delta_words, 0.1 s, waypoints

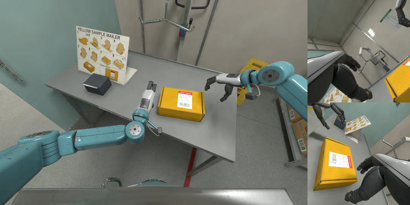R 290 426 387, -6 100 7, -62 -9 78, 69, tips 15 5 125, 22 89 126, 4 89 125. L -5 438 392, 16 58 80, -14 82 -56, 70, tips 15 -4 125, 21 -89 126, 4 -89 125. Base. Head 0 52. Camera 1452, 0 79 61, 100 0 0

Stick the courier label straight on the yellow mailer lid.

done
